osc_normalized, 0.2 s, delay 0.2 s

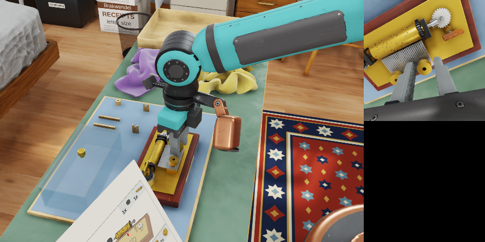R 647 113 76, 0 0 -100, -9 -100 0, 29. Camera 429 679 662, 27 -71 -65, -93 -37 2

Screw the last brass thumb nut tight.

[0.000, 0.000, 0.000, -0.001, 0.002, -0.158, 0.83]
